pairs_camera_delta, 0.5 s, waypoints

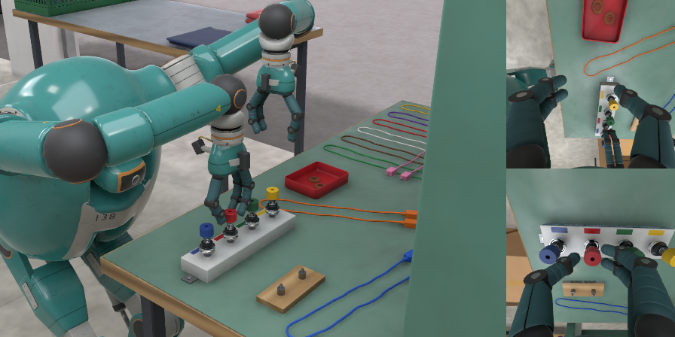R -46 82 1253, 0 90 43, 58 -35 74, 30, tips 0 -24 145, 12 23 147, -12 23 147. L 48 -84 1423, 0 91 42, 76 27 -59, 69, tips 0 44 145, 12 -43 147, -12 -42 147. Base. Camera 704, 0 -91 -42

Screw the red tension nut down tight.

R: position x=+2 y=+0 z=-1 rotation rx=-0.6 ry=-56.7 rz=-26.8 grip=-1 thumb thumb_x=+0 thumb_y=+0 thumb_z=+0 index index_x=+0 index_y=+0 index_z=+0 middle middle_x=+0 middle_y=+0 middle_z=+0 | L: grip=+1 thumb thumb_x=+0 thumb_y=+0 thumb_z=+0 index index_x=+0 index_y=+0 index_z=+0 middle middle_x=+0 middle_y=+0 middle_z=+0 | base forward=+0 left=+0 turn_left=+0.0
